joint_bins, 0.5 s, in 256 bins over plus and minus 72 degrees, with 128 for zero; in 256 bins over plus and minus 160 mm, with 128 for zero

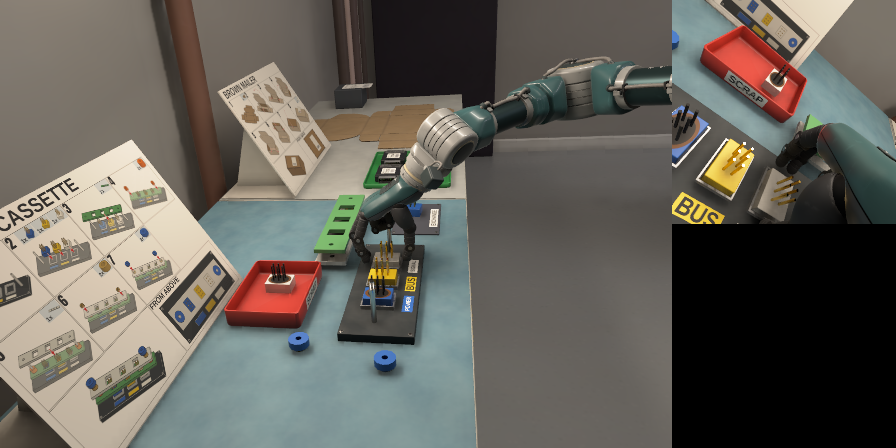R joints 74 57 -80 102 50 -65 56, 603 -226 889, -1 -1 -100, 100 -7 0, 54, tips 15 12 124, 24 80 125, 6 81 126, -10 41 57, -22 41 52. Torso joints 656. Base. Camera 542 588 1325, 16 -90 -42, -99 -13 -9

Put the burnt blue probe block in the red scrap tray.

135 129 133 130 136 119 123 147 128 128 128 128 128 128 128 127 127 128 129 134 128 127 132 128 128 128 128
